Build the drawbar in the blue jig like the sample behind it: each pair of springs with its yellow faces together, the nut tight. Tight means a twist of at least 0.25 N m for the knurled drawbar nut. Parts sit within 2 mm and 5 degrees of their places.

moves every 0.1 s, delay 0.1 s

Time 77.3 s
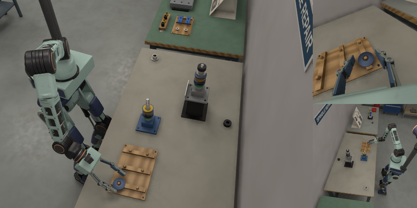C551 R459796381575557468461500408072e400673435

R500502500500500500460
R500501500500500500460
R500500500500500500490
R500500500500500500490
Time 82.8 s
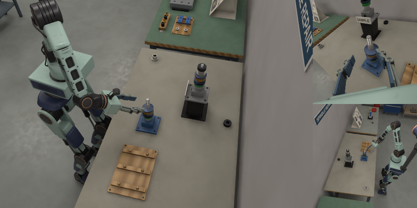C551 R476763465571556543551501414072e406644467

R494497553502487501500
R502503553501488501500e505498508
R508507552501489501500
R512510551500490501500
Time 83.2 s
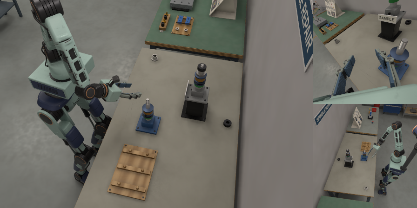C551 R473762487561556555565503424072e406641473

R515512551500491501500
R516514550500493501500
R517515549499494501500
R517515548499494501500
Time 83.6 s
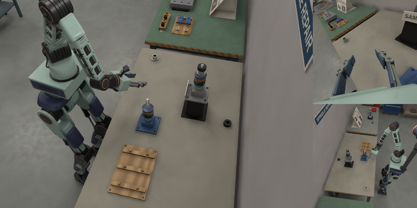C551 R478767509552557563575504434072e414644474

R517515548499495501500
R517516548499496500500
R516515548499496500500
R515515549499496500500
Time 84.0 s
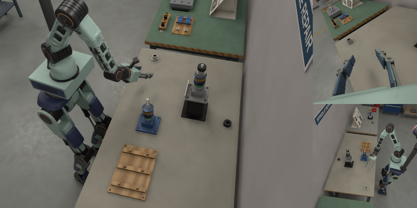C551 R485774531546559566580504440071e427649475

R514515550499497500500
R513514550499498499500
R511513551499498499500
R509513551499498498500
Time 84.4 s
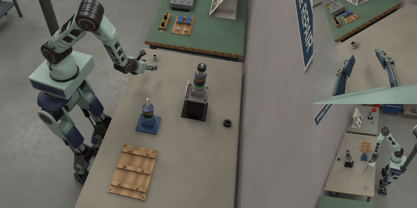C551 R491781553542560568584504445072e441656483

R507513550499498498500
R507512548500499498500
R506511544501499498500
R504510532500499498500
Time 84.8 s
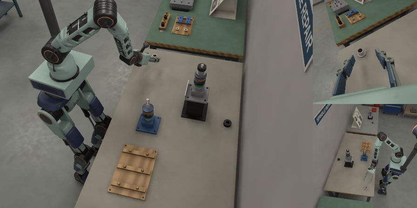C551 R494787576541559569585502448072e452663498

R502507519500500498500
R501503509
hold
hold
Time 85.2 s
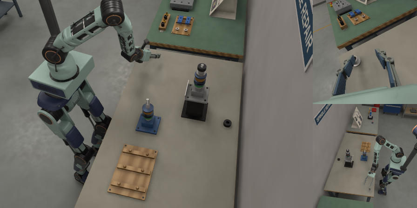C551 R494790586541558570586500449072e457667506

hold
hold
R495499504
R488499509
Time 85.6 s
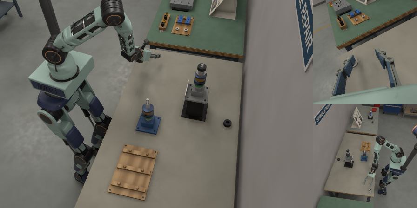C551 R494790586542558570586500449071e457667506

R479499515
R474499517e498497517
R478498515
R485499511
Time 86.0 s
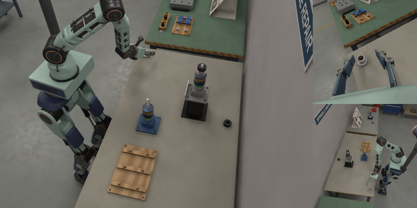C551 R485789592542558570586500449072e456665512

R492500506
hold
hold
R500500500
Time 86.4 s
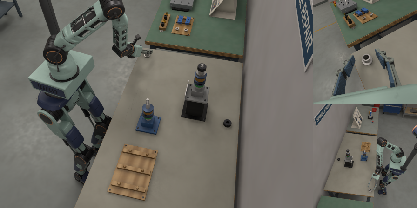C551 R482789594542558570586500449072e455665516

R500501501
R502505504
R505510506
R505515508
R505518507500500500479
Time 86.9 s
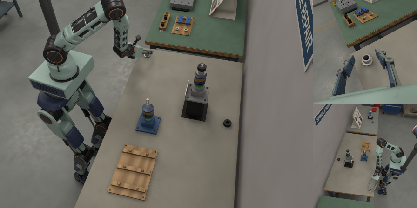C551 R483791595542558570586500449071e457667517

R503515504
R501508501500500500460
R499504500500500500460
R500502500500500500460
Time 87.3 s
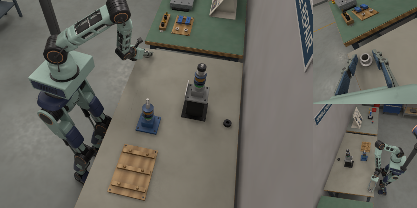C551 R484797597542558570586500449045e461673519

R500500500500500500469
hold
hold
R500496497
